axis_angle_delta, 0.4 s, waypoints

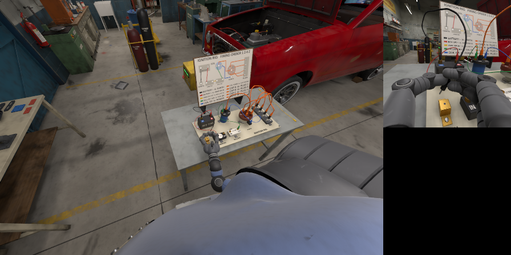R 563 -385 949, 93 -36 -6, -36 -93 1, 0, tips 0 -11 159, 15 0 157, -15 11 161. Base. Camera 119 -39 1722, 56 -26 -79, -43 -90 0

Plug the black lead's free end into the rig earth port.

position: 0.2 -0.6 -1.0; rotation: -0.26 -0.73 -0.63 4.2; thumb: 0.0 1.5 -1.0; index: 0.0 -0.6 -0.4; middle: 0.0 -1.5 -0.8
base: 0.0 0.0 0.0
